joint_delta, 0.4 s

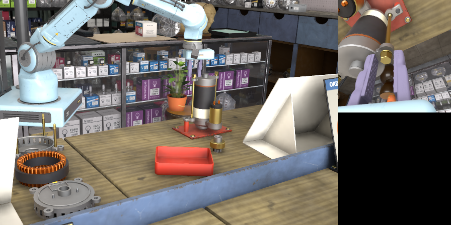R joints 30 46 35 73 -50 82 -124, 657 -123 226, 0 0 -100, -96 -29 0, 24. Torso joints 582. Base. Camera 615 -1601 527, -2 96 -29, 100 3 3

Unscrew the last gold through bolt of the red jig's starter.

R446481405501584476947500 B500500500
